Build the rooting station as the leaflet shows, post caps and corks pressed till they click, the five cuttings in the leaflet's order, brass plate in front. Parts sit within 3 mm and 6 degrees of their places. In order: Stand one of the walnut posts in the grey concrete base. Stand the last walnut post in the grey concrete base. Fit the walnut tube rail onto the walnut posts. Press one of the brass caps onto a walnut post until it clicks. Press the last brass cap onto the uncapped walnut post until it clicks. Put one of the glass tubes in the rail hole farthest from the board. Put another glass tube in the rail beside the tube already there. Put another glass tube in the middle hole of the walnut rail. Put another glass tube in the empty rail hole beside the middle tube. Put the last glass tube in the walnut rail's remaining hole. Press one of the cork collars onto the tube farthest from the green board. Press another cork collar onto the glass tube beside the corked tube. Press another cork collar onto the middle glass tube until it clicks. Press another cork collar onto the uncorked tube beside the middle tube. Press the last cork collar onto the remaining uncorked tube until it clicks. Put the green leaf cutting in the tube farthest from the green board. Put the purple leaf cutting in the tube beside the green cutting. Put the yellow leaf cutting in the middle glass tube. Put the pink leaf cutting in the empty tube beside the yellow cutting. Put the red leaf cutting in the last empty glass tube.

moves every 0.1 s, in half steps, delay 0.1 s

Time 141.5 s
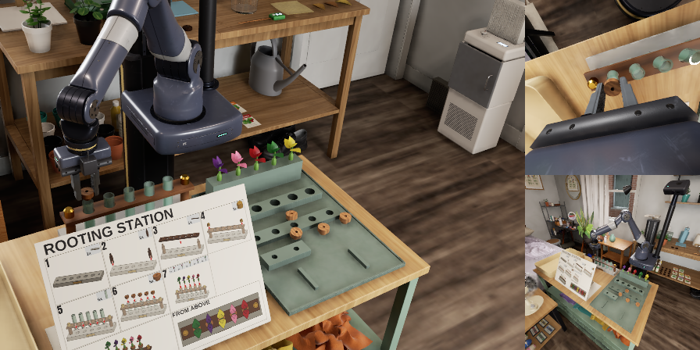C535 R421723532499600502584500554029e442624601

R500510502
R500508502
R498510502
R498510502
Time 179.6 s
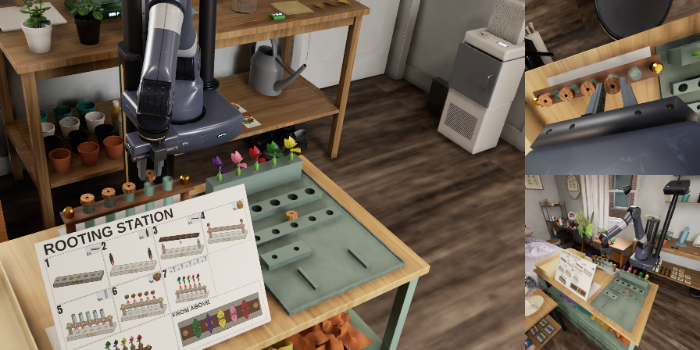C535 R453721552490598517584499554028e459615610

R498510502500500490500
R498510502501500492500
R498510500
R500510500
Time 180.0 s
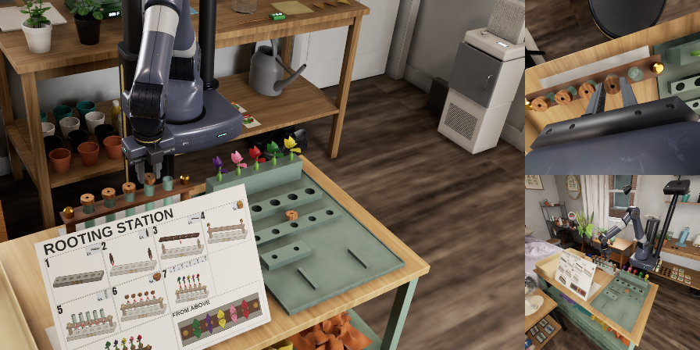C535 R452723552496598517584494554028e457616609

R500510502
R500512502
R500510502
R500508500
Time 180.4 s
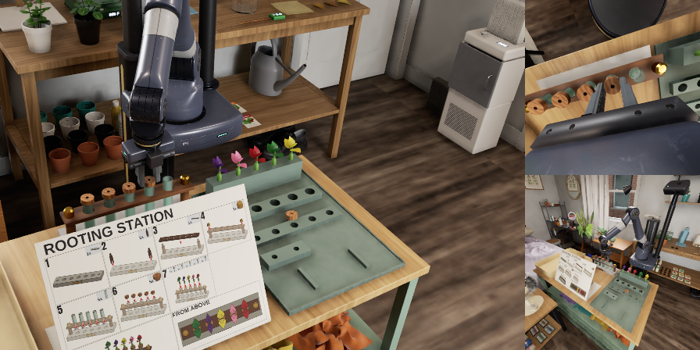C535 R453725552496598517584494554028e457616608

hold
hold
R500500500
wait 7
R500500500500500500515
R500500500500500500514
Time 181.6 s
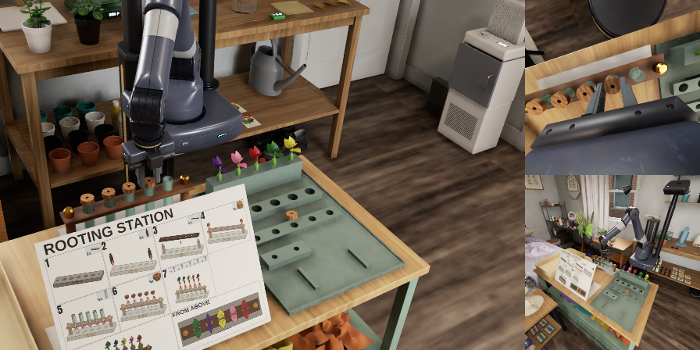C535 R453726552496598518584494554028e457617608

hold
hold
hold
hold
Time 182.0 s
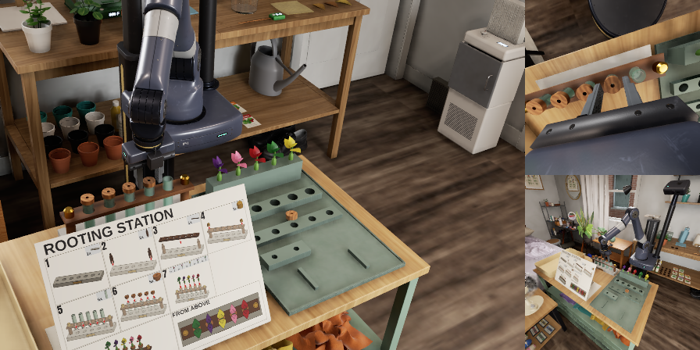C535 R453726552496598518584494554038e457617608

R498498502
R498490502
R500476502
R505464503
